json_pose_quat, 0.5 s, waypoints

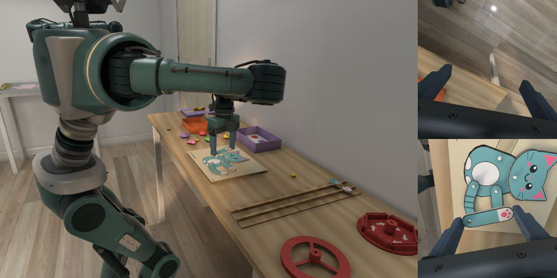R 383 -200 80, -1 -1 -100, 100 1 -1, 80. L 309 460 267, 0 0 -100, 0 100 0, 110. Base. Camera -223 -841 469, 60 71 -37, 77 -64 1
{"right": {"position": [0.383, -0.200, 0.080], "rotation": [0.001, -0.703, -0.711, 0.007], "gripper": 0.080}, "left": {"position": [0.309, 0.460, 0.267], "rotation": [0.000, 0.000, 1.000, 0.000], "gripper": 0.110}, "base": [0.000, 0.000, 0.000]}

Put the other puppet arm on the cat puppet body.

{"right": {"position": [0.430, -0.121, 0.073], "rotation": [-0.002, -0.462, -0.887, 0.005], "gripper": 0.076}}
